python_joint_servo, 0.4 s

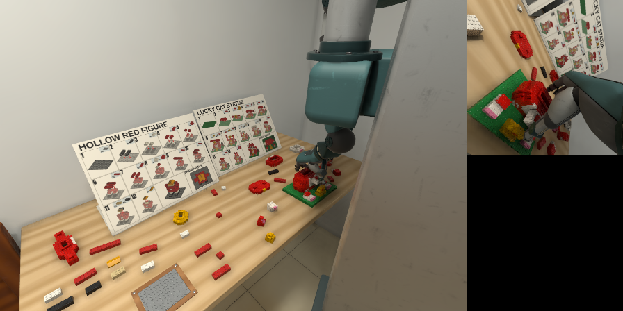R joints -45 83 117 -63 -34, 335 262 69, 35 -13 -93, 32 95 -1, 67, tips 15 -9 124, 14 102 125, 6 45 70. Torso joints 978. Base. Camera -405 129 533, 75 47 -47, 52 -85 -3
arm.servo_j([-0.777, 1.457, 2.047, -1.094, -0.597])
arm.gripper.move(0.067)
arm.move_thumb(0.015, -0.009, 0.124)
arm.move_index(0.014, 0.102, 0.125)
arm.move_middle(0.006, 0.045, 0.070)
torso.move(0.978)
base.move(0.000, 0.000, 0.000)

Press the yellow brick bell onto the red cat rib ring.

arm.servo_j([-0.842, 1.331, 2.149, -0.970, -0.538])
arm.gripper.move(0.047)
arm.move_thumb(0.015, 0.008, 0.125)
arm.move_index(0.015, 0.096, 0.126)
arm.move_middle(0.006, 0.044, 0.075)
